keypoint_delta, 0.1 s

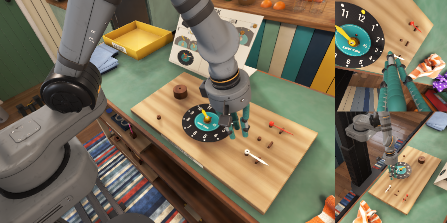R 143 482 374, 24 97 0, 87 -22 43, 26. Base. Camera 1452, -10 70 71, 99 14 0

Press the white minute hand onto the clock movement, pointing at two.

R526508486488498485465510516
